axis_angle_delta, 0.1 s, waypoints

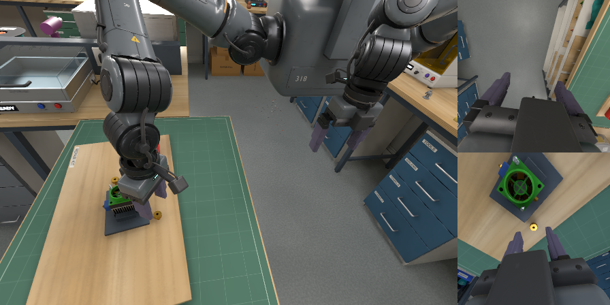R 375 -500 78, 0 -1 -100, -89 46 0, 49. L 315 -58 181, 0 0 -100, 0 -100 0, 94. Base. Camera 665 -399 520, -70 15 -70, 15 99 7

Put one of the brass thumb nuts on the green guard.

right position: 0.1 0.2 -2.3; rotation: 0.02 -0.02 1.00 7.8
left position: 0.0 0.0 0.0; rotation: -0.96 0.29 -0.05 0.1
base: 0.0 0.0 0.0
